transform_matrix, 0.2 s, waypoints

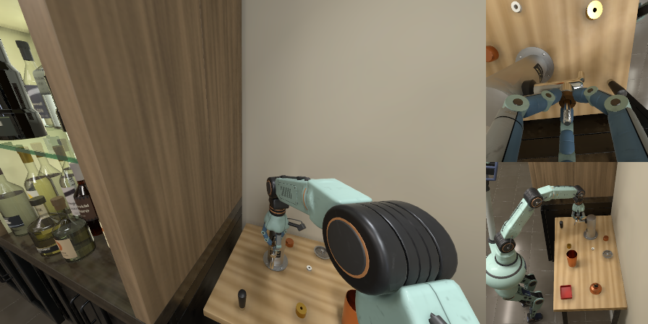R 555 68 205, -1 0 -100, -52 85 0, 16, tips 0 -16 147, 15 8 146, -14 8 147. Camera 67 207 727, 94 -3 -34, -3 -100 0
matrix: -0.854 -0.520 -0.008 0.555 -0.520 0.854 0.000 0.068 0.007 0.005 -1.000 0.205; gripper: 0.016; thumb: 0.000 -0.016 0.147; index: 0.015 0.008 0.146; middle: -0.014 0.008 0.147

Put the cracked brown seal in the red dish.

matrix: -0.856 -0.518 -0.006 0.554 -0.518 0.856 0.001 0.068 0.004 0.004 -1.000 0.205; gripper: 0.001; thumb: 0.000 -0.010 0.144; index: 0.007 0.004 0.142; middle: -0.004 0.002 0.142
